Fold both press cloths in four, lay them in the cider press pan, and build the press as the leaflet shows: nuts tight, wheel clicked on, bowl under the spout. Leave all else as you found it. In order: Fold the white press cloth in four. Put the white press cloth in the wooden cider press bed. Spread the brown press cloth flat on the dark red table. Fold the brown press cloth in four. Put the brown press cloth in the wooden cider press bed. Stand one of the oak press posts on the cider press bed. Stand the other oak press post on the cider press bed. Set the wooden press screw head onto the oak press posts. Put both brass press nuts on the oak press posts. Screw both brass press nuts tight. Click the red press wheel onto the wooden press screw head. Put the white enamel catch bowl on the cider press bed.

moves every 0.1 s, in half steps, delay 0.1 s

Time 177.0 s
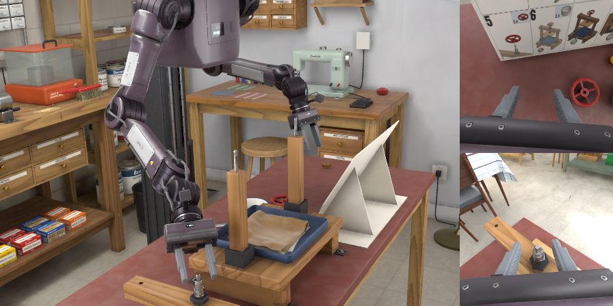C518 R478656511520554418403500476050e424594629 L564651720528592472429500429056e480583786

R500520498
hold
hold
R500498502500500500460
R500498500500500500460
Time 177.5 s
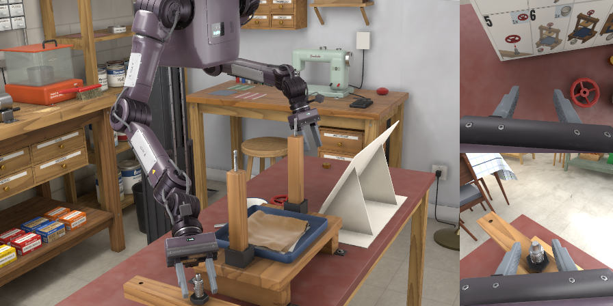C518 R478662509521554418403500476050e428595626 L564651720528592472429500429056e480583786

R500498500500500500460
R500498502500500500460
R499498504500500500470
hold
hold
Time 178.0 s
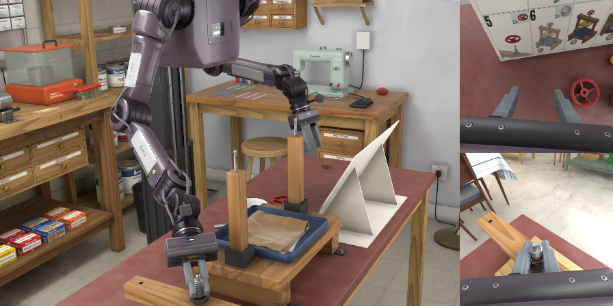C518 R478662509520554418403500476017e428595626 L564651720528592472429500429056e480583786

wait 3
R499474504 L532474477489510493509
R499450504 L566450452478518487518
R500434498 L578440446476520486500
R502438498 L578440446476522486527
R500460500 L576440446474522486500
